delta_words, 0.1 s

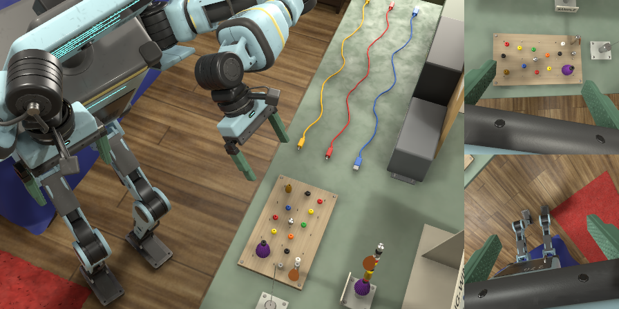R -256 735 497, 0 100 0, -75 0 -66, 110. L 66 925 675, 46 82 -35, -59 -1 -80, 110. Base. Camera 1142, 0 81 59, 100 1 0

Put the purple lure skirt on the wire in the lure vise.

R right 0 L left 1 down 22 near 20 cw 1 close 38 B500500500
